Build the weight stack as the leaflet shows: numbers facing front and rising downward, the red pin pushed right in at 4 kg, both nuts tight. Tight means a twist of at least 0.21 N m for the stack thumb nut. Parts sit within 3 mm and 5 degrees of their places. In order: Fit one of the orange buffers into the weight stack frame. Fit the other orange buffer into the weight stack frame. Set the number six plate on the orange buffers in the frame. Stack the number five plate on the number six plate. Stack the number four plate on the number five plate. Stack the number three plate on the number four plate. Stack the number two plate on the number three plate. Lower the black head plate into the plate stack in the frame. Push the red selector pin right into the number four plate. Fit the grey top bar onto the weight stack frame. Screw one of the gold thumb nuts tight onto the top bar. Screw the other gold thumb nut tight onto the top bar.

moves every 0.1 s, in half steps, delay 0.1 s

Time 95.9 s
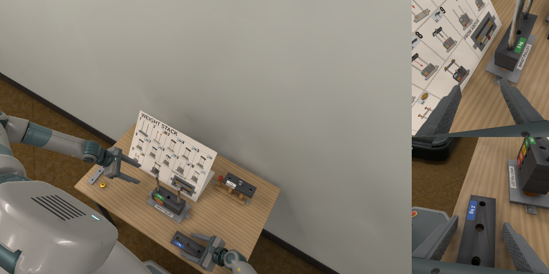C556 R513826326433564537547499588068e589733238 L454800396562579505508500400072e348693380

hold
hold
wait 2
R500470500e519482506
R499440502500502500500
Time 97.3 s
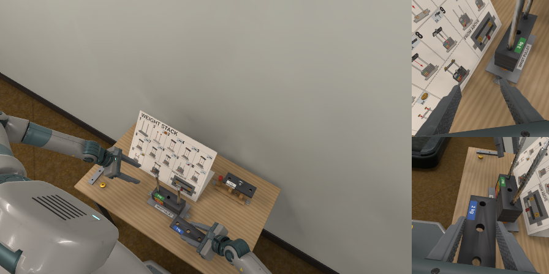C556 R511787334438565544556498583056e600721237 L454800396562579505508500400072e348693380

R469376544505510504500
R463382548507508505500
R453390556506504507500e488514566
R446402564506500507500e483516588
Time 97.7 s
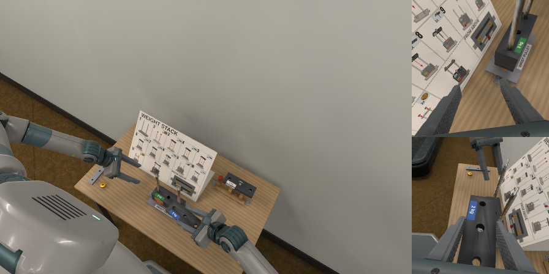C556 R505764343440563549561496579056e598724244 L454800396562579505508500400072e348693380

R441420580502496505500e477512614
R440438588500490504500e470506630
R444460600497486501500e468494642
R450480601494484500500e467484640
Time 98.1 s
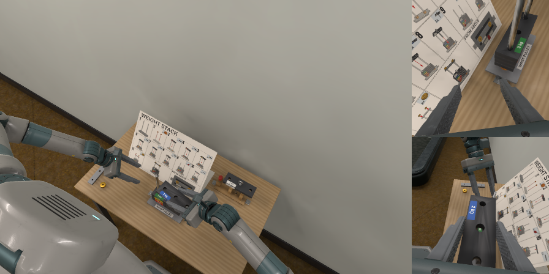C556 R494753360436562546557498582056e593725266 L454800396562579505508500400072e348693380

R464502583494486498500e468486610
R477518556496490498500e474492569
R492518525
hold
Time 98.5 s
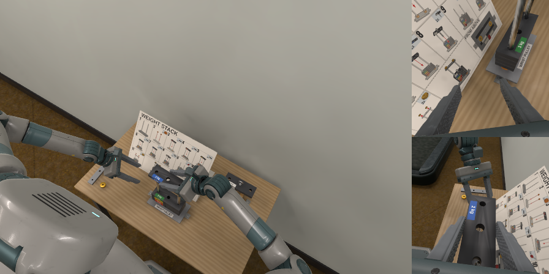C556 R488755372434565538551500586056e588723282 L454800396562579505508500400072e348693380

R504496495502500501500
hold
hold
R501512498
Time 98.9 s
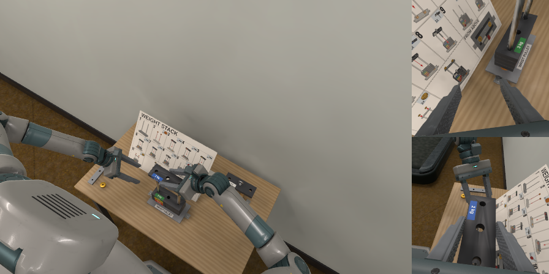C556 R489756372434565539550500586056e588724282 L454800396562579505508500400072e348693380

R499528497503500503500
R500540496
R500546494
R502560494
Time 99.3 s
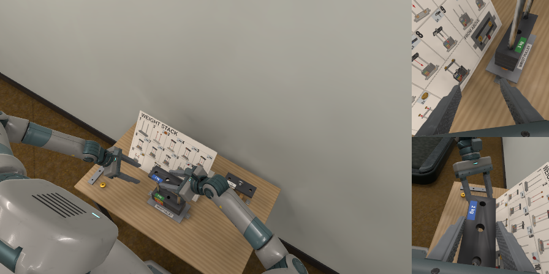C556 R488762373433563539550500586056e586727280 L454800396562579505508500400072e348693380

R502578494
R500596496
R502604496
R502610496
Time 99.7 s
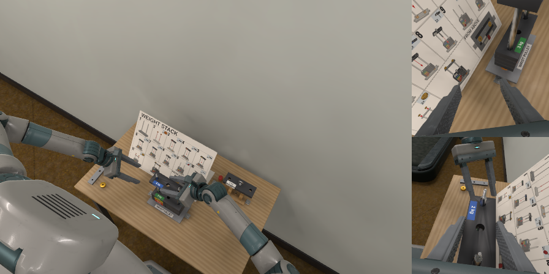C556 R488778373433563539550500586056e582732276 L454800396562579505508500400072e348693380

R502604494
R503582497
R502560494
R502540496
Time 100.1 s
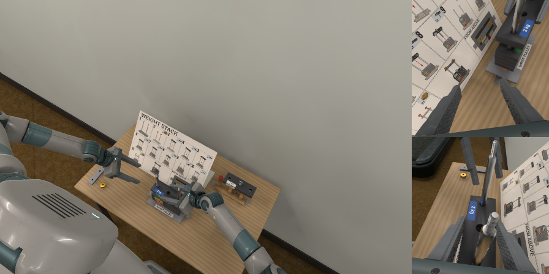C556 R488797373433563539550500586056e577737275 L454800396562579505508500400072e348693380

R502530496
R502514496
hold
hold
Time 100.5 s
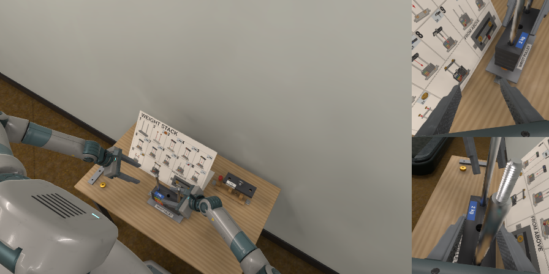C556 R488802373433563539550500586056e575738275 L454800396562579505508500400072e348693380

R502502496500500500516
hold
hold
hold
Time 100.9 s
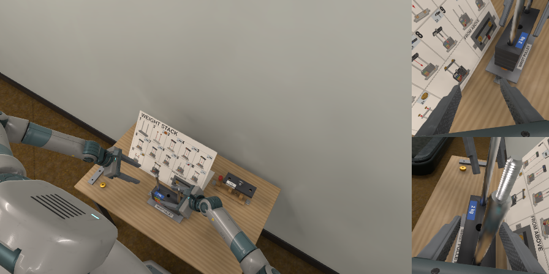C556 R488802372433563539550500586072e575738275 L454800396562579505508500400072e348693380

R504498495
R524488484e523486492
R549476470
R572456456
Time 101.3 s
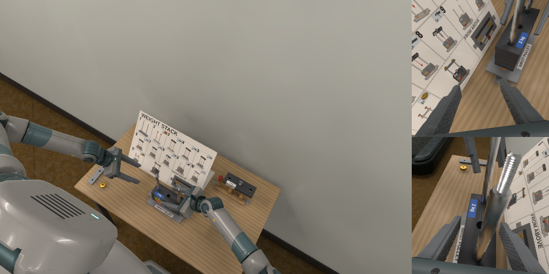C556 R494800370433563539551500586072e579736273 L454800396562579505508500400072e348693380

R581440449 L502498496
R581418455
R577406471500498500503
R582408490
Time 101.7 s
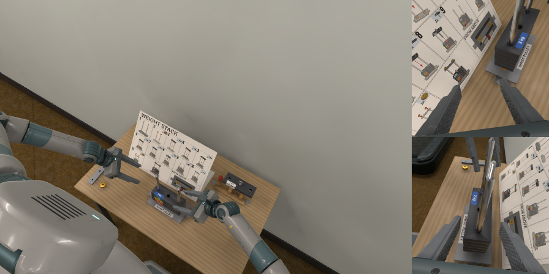C556 R507788363433563540551499586075e591728263 L454800396562579505508500400072e348693380

R595420506
R606440520
R616456528499500502503
R618472533
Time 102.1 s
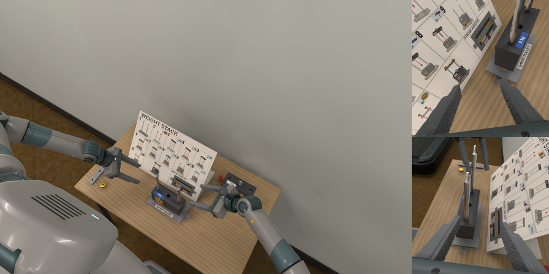C556 R528775367433563539550500587078e600718261 L454800396562579505508500400072e348693380

R620482538
R620496540
R619504542500500500503
R617518541499500497500
